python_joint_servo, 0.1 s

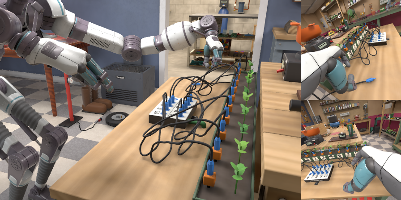R joints 61 65 -9 124 68 -65 67, 702 -296 196, 17 62 -76, 97 -25 1, 50, tips 21 9 154, 21 106 155, 9 55 93. L joints 90 38 -18 61 84 -88 -44, 894 402 84, -4 -28 -96, -63 75 -20, 16, tips 24 -33 134, 25 -84 135, 9 -54 93. Torso joints 283. Base. Camera 1084 -857 409, -35 86 -37, 93 37 0
right.servo_j([1.060, 1.129, -0.152, 2.163, 1.190, -1.142, 1.169])
right.gripper.move(0.050)
right.move_thumb(0.021, 0.009, 0.154)
right.move_index(0.021, 0.106, 0.155)
right.move_middle(0.009, 0.055, 0.093)
left.servo_j([1.577, 0.669, -0.307, 1.070, 1.471, -1.543, -0.774])
left.gripper.move(0.016)
left.move_thumb(0.024, -0.033, 0.134)
left.move_index(0.025, -0.084, 0.135)
left.move_middle(0.009, -0.054, 0.093)
torso.move(0.283)
base.move(0.000, 0.000, 0.000)

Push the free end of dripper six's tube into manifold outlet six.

right.move_thumb(0.022, 0.009, 0.153)
right.move_middle(0.009, 0.055, 0.092)
left.servo_j([1.603, 0.652, -0.321, 0.990, 1.492, -1.616, -0.687])
left.move_thumb(0.024, -0.032, 0.133)
left.move_index(0.025, -0.085, 0.135)
